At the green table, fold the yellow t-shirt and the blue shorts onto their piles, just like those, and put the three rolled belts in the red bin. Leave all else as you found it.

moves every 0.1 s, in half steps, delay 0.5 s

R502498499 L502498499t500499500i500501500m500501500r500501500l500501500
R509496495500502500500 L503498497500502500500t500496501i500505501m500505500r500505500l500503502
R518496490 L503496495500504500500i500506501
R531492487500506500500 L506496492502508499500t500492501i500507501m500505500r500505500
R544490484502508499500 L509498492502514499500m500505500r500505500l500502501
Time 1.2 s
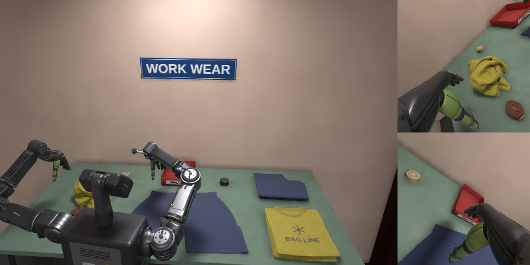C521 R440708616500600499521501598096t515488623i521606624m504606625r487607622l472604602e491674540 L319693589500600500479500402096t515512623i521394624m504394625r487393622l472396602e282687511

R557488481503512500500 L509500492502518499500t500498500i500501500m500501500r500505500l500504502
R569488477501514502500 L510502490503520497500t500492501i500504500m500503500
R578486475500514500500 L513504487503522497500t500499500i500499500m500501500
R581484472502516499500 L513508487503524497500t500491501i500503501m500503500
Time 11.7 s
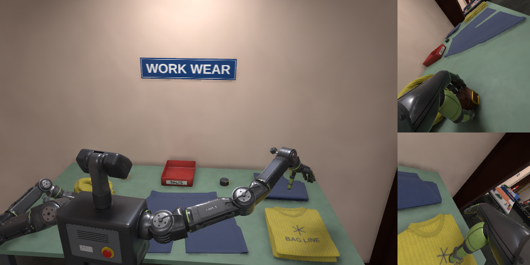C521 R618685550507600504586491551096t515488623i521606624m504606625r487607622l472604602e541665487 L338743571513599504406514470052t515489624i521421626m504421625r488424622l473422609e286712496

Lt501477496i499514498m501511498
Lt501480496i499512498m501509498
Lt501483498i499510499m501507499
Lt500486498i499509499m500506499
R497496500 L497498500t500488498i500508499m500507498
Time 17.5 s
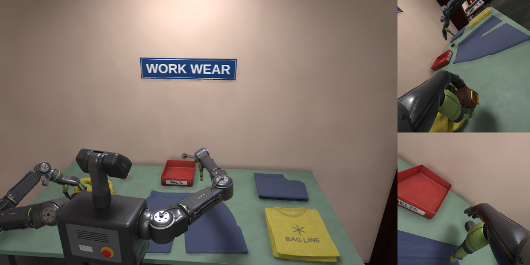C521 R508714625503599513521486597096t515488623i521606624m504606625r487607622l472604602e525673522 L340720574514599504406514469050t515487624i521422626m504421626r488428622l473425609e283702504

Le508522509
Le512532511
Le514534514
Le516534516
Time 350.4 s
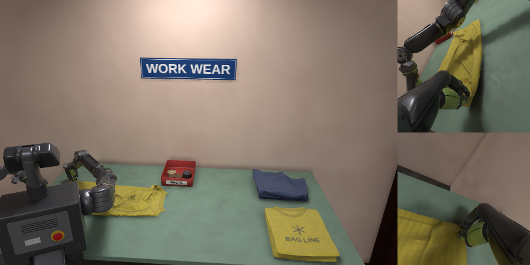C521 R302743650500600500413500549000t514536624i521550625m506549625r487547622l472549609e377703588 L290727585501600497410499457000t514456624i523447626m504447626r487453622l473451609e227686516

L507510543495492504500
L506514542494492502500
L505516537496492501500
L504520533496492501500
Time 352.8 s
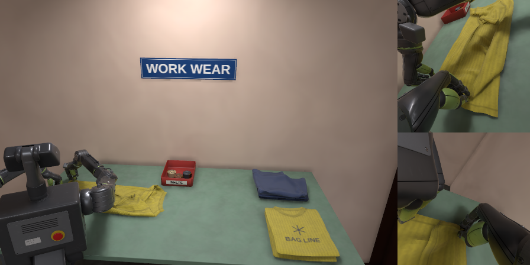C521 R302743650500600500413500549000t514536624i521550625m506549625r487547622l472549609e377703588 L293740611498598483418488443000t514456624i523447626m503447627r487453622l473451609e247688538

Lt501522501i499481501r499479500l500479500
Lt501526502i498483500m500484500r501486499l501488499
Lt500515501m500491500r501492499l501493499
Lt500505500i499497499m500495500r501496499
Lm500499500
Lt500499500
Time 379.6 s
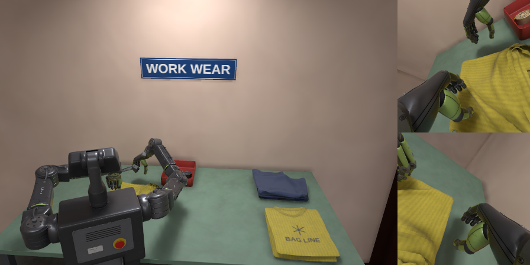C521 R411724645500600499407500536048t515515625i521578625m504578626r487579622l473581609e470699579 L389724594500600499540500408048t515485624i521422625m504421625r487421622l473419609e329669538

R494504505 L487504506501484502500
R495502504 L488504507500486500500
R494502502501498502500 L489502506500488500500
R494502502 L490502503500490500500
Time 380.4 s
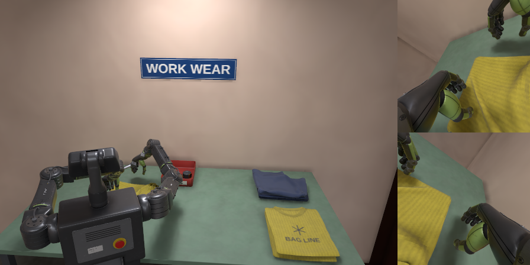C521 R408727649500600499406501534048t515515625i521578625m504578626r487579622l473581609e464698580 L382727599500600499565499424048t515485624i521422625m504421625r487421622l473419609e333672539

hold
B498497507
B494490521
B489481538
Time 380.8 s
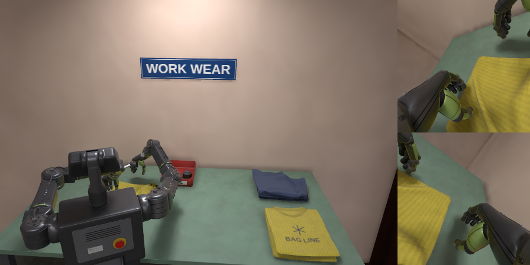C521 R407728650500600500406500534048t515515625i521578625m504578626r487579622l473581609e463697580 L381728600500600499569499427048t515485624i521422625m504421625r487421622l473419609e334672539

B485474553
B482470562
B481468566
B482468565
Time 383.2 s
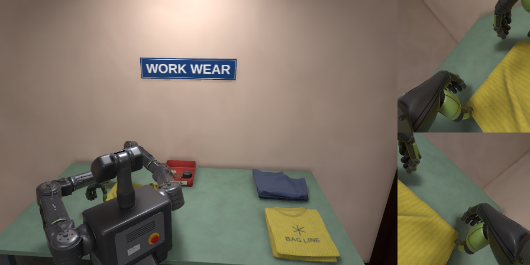C521 R375730638500600500400500499048t515515625i521578625m504578626r487579622l473581609e452699592 L368730582500600499589499455048t515485624i521422625m504421625r487421622l473419609e344674509

R504526492 L500528497e503540500
R502514493 L500516497e504528502
R502504496
hold
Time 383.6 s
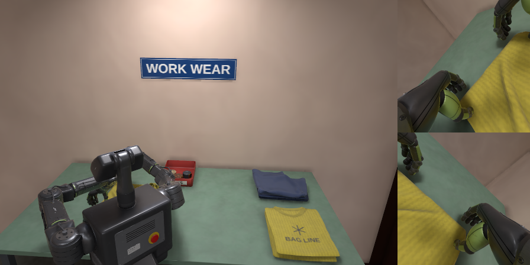C521 R376739637500600500400500500048t515515625i521578625m504578626r487579622l473581609e455704591 L368739582500600500589500455048t515485624i521422625m504421625r487421622l473419609e344682510

hold
L499500498
R500502497 L499502498
R500506497 L500506497t500499500
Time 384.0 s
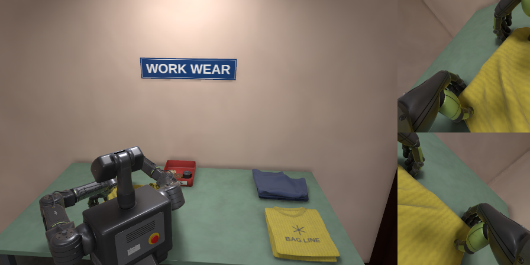C521 R376743636500600500400500501048t515515625i521578625m504578626r487579622l473581609e456707590 L368743582500600500589500455048t515485624i521422625m504421625r487421622l473419609e344687510

R500508497 L500508497
R500508497 L500508497
R500508497
L499508498
R500508500
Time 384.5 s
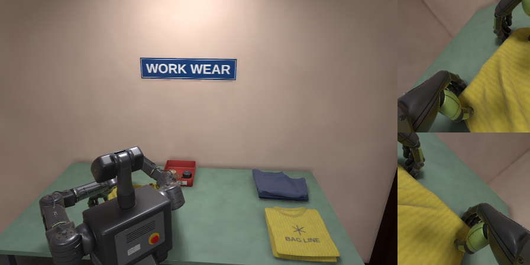C521 R376744636500600500400500501048t515515625i521578625m504578626r487579622l473581609e456708590 L368744583500600500589500455049t515485624i521422625m504421625r487421622l473419609e344688510

R500510500
R500510497 L499508496
hold
Lt501498501
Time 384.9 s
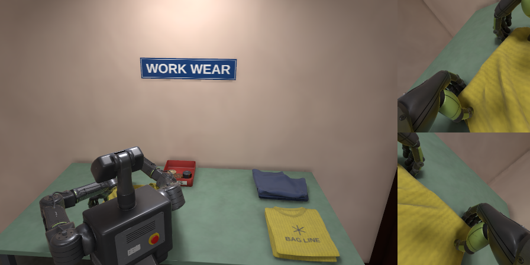C521 R376744636500600500400500501048t515515624i521578625m504578626r487579622l473581609e456708590 L368744582501600500589500455048t515485624i521422625m504421625r487421622l473419609e344688510

Rt500505500i500495500m500495500r500495500l500495500 Lt500494500i500505500m500505500r500505500l500505500
Lt500495500
Ri500495500m500495500r500495500l500495500 Lt500495500i500505500m500505500r500505500l500505500
Rt500505500i500495500m500495500r500495500l500495500 Lt500495500i500505500m500505500r500505500l500505500
Ri500495500m500495500r500494500l500495500 Li500505500m500505500r500505500l500505500
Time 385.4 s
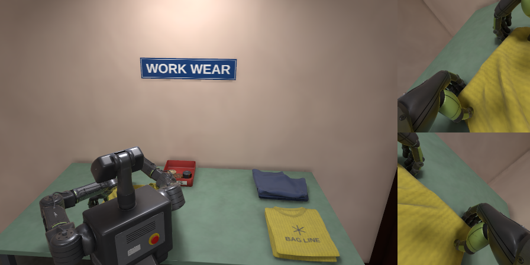C521 R376744636500600501400500501048t515515624i521578625m504578626r487579622l473581609e456707590 L368744582501600500589499455048t515485624i521422625m504421625r487421622l473419609e344688510

Rt500505500i500495500m500494500r500494500l500495500 Li500506500m500505500r500505500l500505500
Rt501500500i500495500m500494500r500494500l500495500 L496510498t500494500i500506500m500505500r500505500l500505500
Ri500495500m500494500r500494500l500495500 Li500506500m500505500r500505500l500505500
Ri500495500m500494500r500494500l500495500 L497508497t501498500i500506500m500505500r500505500l500505500
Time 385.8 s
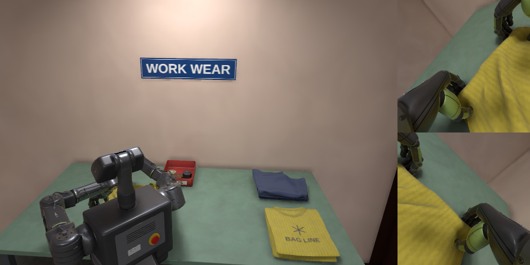C521 R377744636500600500400500501041t515517624i521572625m504573626r487573622l473575609e456707590 L369744582501600500589499455041t515483625i521427626m504427625r487427622l473425609e344688510

Rt500501500i500494500m500494500r500494500l500495500 Li500506500m500505500r500505500l500505500
Ri500494500m500494500r500494500l500495500 Li500506500m500505500r500505500l500505500
Ri500494500m500494500r500494500l500495500 Li500507500m500505500r500505500l500505500
Ri500494500m500494500r500494500l500495500 Li500507500m500505500r500505500l500505500
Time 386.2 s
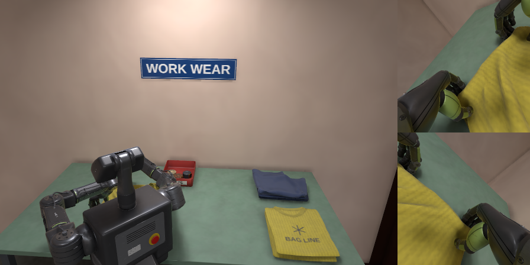C521 R377744636500600501400500501034t515517624i521566626m504565626r487565622l473568609e456707590 L369744583501600500589499455034t514483625i521434626m504434625r487433622l473432609e344688510

Ri500494500m500494500r500494500l500495500 Li500507500m500505500r500505500l500505500
Ri500493499m500494499r500494500l500495500 Li500508499m500506500r500505500l500505500
Ri500493499m500493499r500494499l500495500 Li500508498m500506500r500506500l500505500
Ri500493499m500494499r500494499l500495500 Li500507498m500506500r500506500l500505500
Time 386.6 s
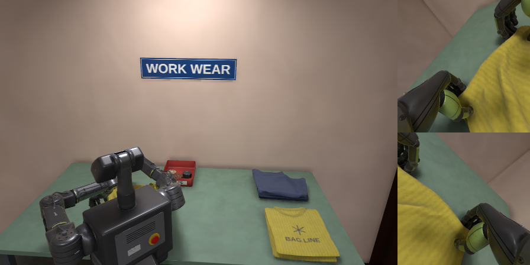C521 R376744636500600500400500501028t515516624i521560626m504558626r487558622l473562609e455707590 L368744582501600500589499455028t515484625i521441626m504440626r487439622l473438609e344688509

Rm500495500l500495500 Lm500506500r500506500l500505500
Rt501511499m500498499l500494500 Lt500492500i499501500m500502499r500506500l500506500
R502510499t502525496i499491496m500495497 Lt501480497i499507497m500504497
Rt503536491i498485493m501492495 Lt502467492i498513494m500507496
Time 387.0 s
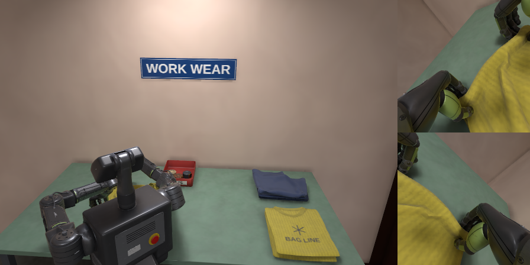C521 R376744636500600500400500501022t515515624i521553626m504552626r487551622l473556609e456707590 L368744582501600500589499455022t515484625i521449626m504446626r487445622l473444609e344688509

Rt503537488i498483492m501491495 Lt504461488i498517492m501510496
Rt503532489m501491496 Lt504466488m501509496
R499510496i497483492 Lt504466488m501509496
Rt503530489
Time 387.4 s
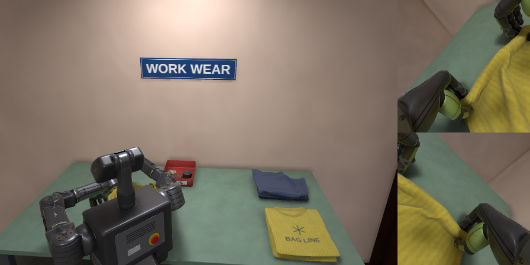C521 R376744636500600500400500501017t515517624i521550625m504548625r487547621l472550609e456708590 L368744582501600500589499455018t515484625i521451625m504450626r487452622l473450609e344688509

Rt503531489 L497508497t503467488
Rt503532488 Lt503466488
L497508497
Rt503532488
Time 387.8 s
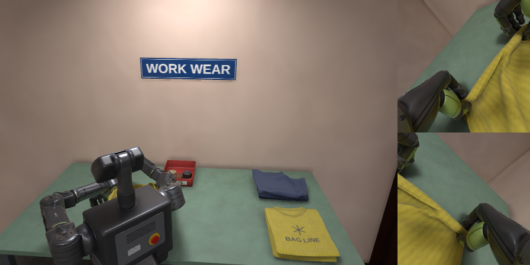C521 R376745636500600501400500501004t516528623i521547625m505547625r487548622l473549609e456708590 L368745582501600500589499455004t515474624i520455624m505454625r487452622l473451609e344689510

hold
hold
hold
hold
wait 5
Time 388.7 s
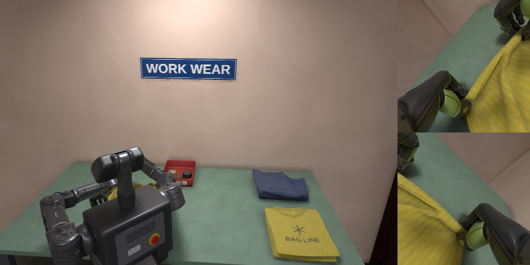C521 R376744636500600501400500501004t516528624i522547624m505547626r487548622l473549609e456708590 L368745582501600500589500455004t515472624i521454624m504453625r487452622l473451609e344689510

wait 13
R502504496 L497502497
R502498496 L499494496500500503500
R505486496498500501500 L500484497
R506474495500500503500 L502474496501500504500t503467487
R506464495501500504500 L503464495501500504500
R506456495501500504500 L503456495501500504500
R503448495501502504500 L503448495501502507500
R502444496501504507500 L502444496502504509500
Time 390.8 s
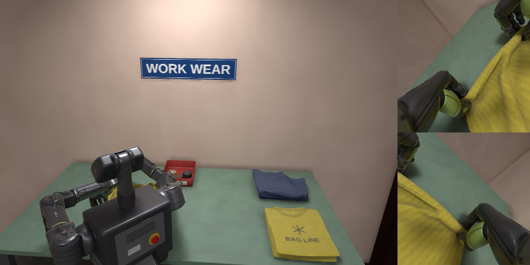C521 R376744636500600500400500501003t516529624i522547625m505548626r487548622l473549609e456707590 L368744582500600500589500455003t515472624i521453624m504453625r487452622l473451609e344688510

R502438496500504510500 L499440496500504510500e504460502
R502434493502504512500 L496436493502506512500
R501432492503504513500 L496434493503506513500
R502436490503504513500 L494436492502506512500
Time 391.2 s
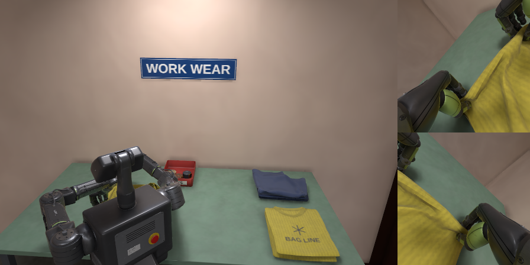C521 R377736636497600500400497501003t516529624i522547625m505548626r487548622l473549609e459705591 L369736582497600500589503455003t515471624i521453625m504453625r487453622l473451609e344683510

R500434490502504512500 L491434492502506512500e499452493
R500436490502504512500 L488436492501508514500e501436489
R501436489503504513500 L487438490501508514500e499444486
R503438487503506513500 L488438489502506512500e500456487
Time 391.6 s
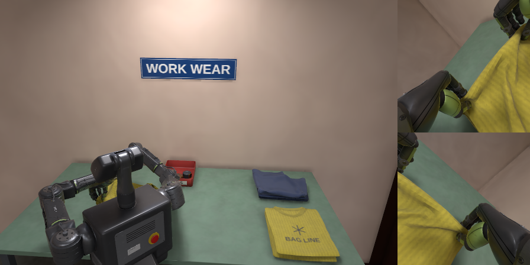C521 R377725635491600501401491504003t516529624i522547625m505548626r487548622l473549609e461703592 L368725582490599502587510452003t515471624i521453625m504453626r487453622l473451609e345677510

R500438487504508515500 L488438489505506512500e496462485
R497438484506508513500 L487438487507508515500e496452480
R498438481507508515500 L482438484506508516500e497444474
R496440480506508516500 L482440481506508516500e496450473
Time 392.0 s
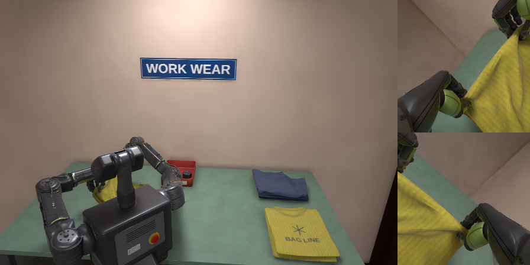C521 R377710634481598504402480507003t516529624i522547625m505548626r487548622l473549609e464701594 L365710581479598504583520447003t515471624i521453625m504453626r487453622l473451609e344663508

R495440478506508516500 L479440481507508515500e490462472
R492440475506508516500 L476442481506508516500e486468470
R491440474507508515500 L475442479504508515500e485472469
R491442474507508515500 L475444479506508513500e485472466
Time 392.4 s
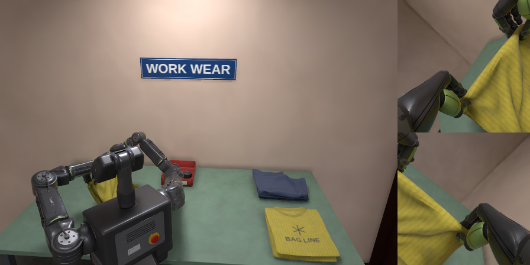C521 R376697632471595508405470512003t516530624i522547625m505548626r487548622l473549609e466699594 L362697579470595509577530444003t515471624i521452625m504453626r487453622l473451609e343653503

R491444474507508515500 L472444479507508515500
R490446472506508516500 L472446479506508516500
R489446470506508516500 L471448480506508516500
R489448470507508515500 L469448481507508515500
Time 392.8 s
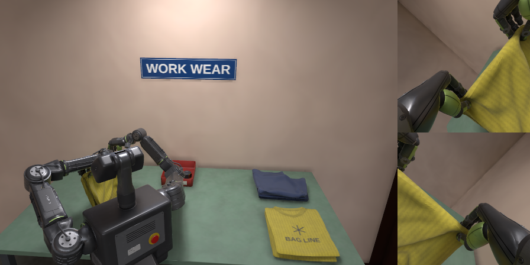C521 R375685628461591515410459516003t516530624i522547625m504548626r487548622l473549609e467698594 L357684576460590515569541441003t516471624i521452625m504453626r487453622l473451609e340645496

R489448470506510513500 L468450483507510512500
R487450472507514512500 L466450484507514512500
R484452471509516511500 L463452484509516511500
R483454470508516509500 L462454485509516508500
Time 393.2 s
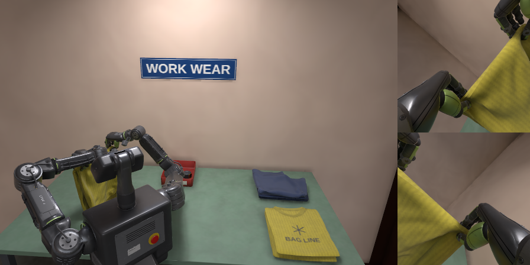C521 R372673623452585522417448519003t516530624i522547625m504548626r487548622l473549609e466697595 L351673573451585522561551439003t516470624i521452625m504452626r487453622l473451609e337640489

R482456468508516509500 L460454486508516509500
R481454471508516509500e470478499 L457454486508516509500
R479456471508516509500e470476499 L456456487509514508500
R477456469509516511500 L454456489509514508500
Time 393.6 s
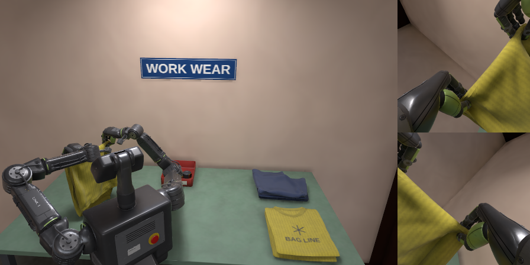C521 R369662618446579531424439523003t516530624i522547625m504548626r487548622l473549609e463694595 L343662570446578531550559437003t516470624i521452625m504452626r487453622l473451609e331639479

R479460468508516509500 L454460489508516509500
R480460470506516511500 L455462490508514509500
R481466474505514509500 L460468492508512506500
R482474478505512506500 L465472492508512506500
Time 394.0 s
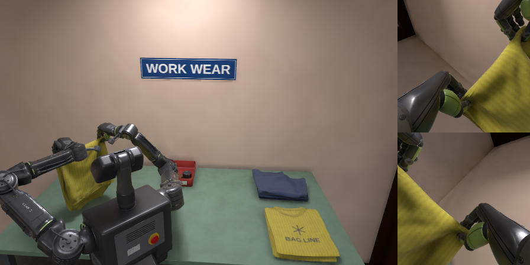C521 R365653613446573541431433528003t515530624i522547625m504548626r487548622l473549609e456689595 L334652568445572542538566435003t516470624i521452625m504452626r487453622l473451609e325640468

R488478482505510506500 L469476494505510506500
R489480483505508506500 L475480495504508505500
R493484488 L483484496504506505500
R495488491501504502500 L487488497
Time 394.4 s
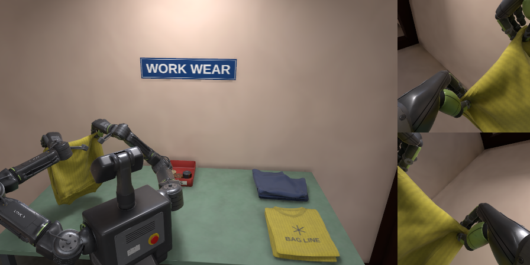C521 R360644607446567551440427532003t515530624i522547625m504548626r487548622l473549609e448685593 L324644567445566551527572436003t516470624i521452625m504452626r487453622l473451609e320644459

R498492494 L493492498503502500500
hold
R503498497501500502500
R504498499
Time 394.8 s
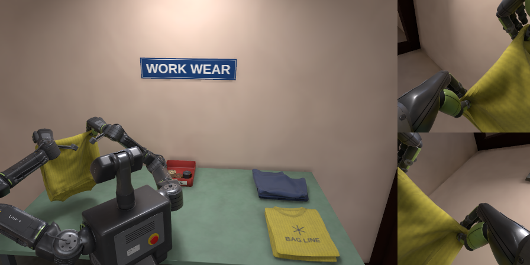C521 R357640604447563557445423533003t515530624i522547625m504548626r487548622l473549609e443683591 L318639566447562557520575437003t516470624i521452625m504452626r487453622l473451609e318646454

hold
hold
hold
hold
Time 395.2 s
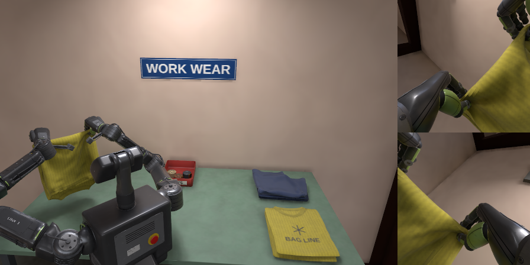C521 R356639603448562558446423534003t515530624i522547625m504548626r487548622l473549609e442682591 L316638566447561559519576438003t516470624i521451625m504452626r487453622l473451609e317647453

hold
R504498499 L504498499
L506498501
hold
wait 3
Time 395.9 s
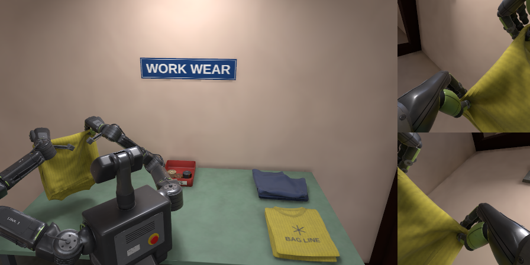C521 R356639603447562558447423534003t515530624i522547625m504548626r487548622l473549609e442682591 L316638566447561559519576438003t516470624i521451625m504452626r487453622l473451609e317647454

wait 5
B498497498
B494493495
B490489491
B486484487
L509494498 B481479483
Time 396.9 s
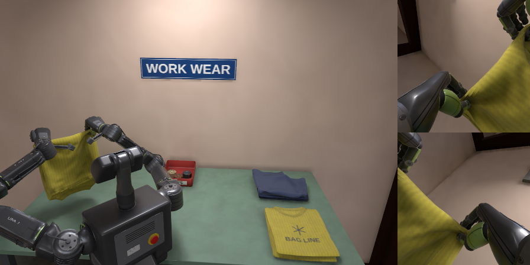C521 R356639603447562558447423534003t515530624i522547625m504548626r487548622l473549609e442682591 L316639567447561559519576438003t516470624i521451625m504452626r487453622l473451609e317647454

B477475480
B474472478
B471468475
R503498500 B467464471
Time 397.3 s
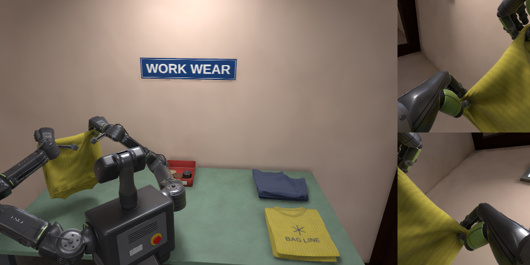C521 R365639605449562560447423535003t515530624i522547625m504548626r487548622l473549609e451682591 L324639569449561560518576437003t516470624i521451625m504452626r487453622l473451609e323647457

B464461468
B461458466
R506496498500500500500 B458455464
B455452462
